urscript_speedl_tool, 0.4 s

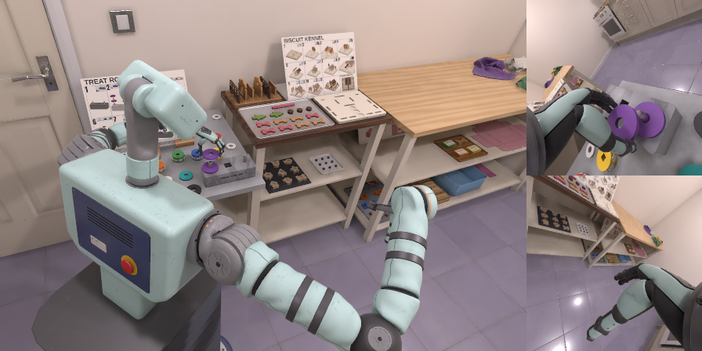R 396 675 600, 0 100 0, 53 0 85, 81, tips 13 -10 103, 18 89 104, 3 90 105. L -142 833 1077, 1 100 0, -100 1 -6, 62, tips 13 -2 104, 20 -77 105, 5 -77 105. Base. Camera 942, 5 65 75, 100 -8 0

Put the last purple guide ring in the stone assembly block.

speedl(in_tool([0.000, 0.000, 0.000, 0.00, 0.00, 0.00]), a=5) # right
rq_move(0) # right
set_thumb([0.000, 0.000, 0.000]) # right
set_index([0.000, 0.000, 0.000]) # right
set_middle([0.000, 0.000, 0.000]) # right
speedl(in_tool([0.069, 0.000, 0.004, 0.00, 0.00, 0.00]), a=5) # left
rq_move(70) # left
set_thumb([0.000, 0.000, 0.000]) # left
set_index([0.000, 0.000, 0.000]) # left
set_middle([0.003, 0.002, 0.000]) # left
set_base([0.000, 0.000, 0.000])
